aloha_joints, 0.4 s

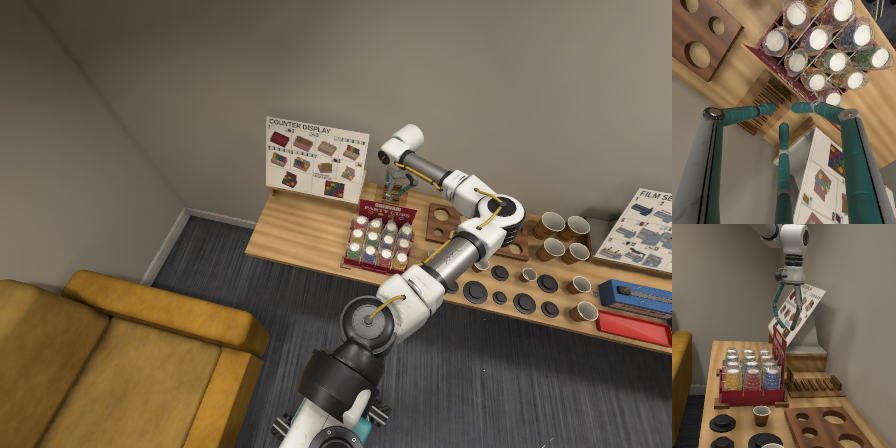R joints 85 116 -98 97 88 -76 -47, 183 -784 234, 1 -3 -100, 88 48 -1, 26, tips 0 -20 200, 17 9 200, -17 10 200. Torso joints 514. Base. Head -59 60. Camera 5 -72 1217, 26 -43 -86, -86 -52 0
[1.486, 2.019, -1.711, 1.700, 1.544, -1.330, -0.812, 0.15, 0.000, -0.020, 0.200, 0.017, 0.009, 0.200, -0.017, 0.010, 0.200, 0.514, 0.000, 0.000, 0.000, -1.029, 1.039]

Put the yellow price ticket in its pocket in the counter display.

[1.500, 1.959, -1.709, 1.568, 1.622, -1.387, -1.709, 0.15, 0.000, -0.020, 0.200, 0.017, 0.010, 0.200, -0.017, 0.009, 0.199, 0.514, 0.000, 0.000, 0.000, -1.029, 1.039]
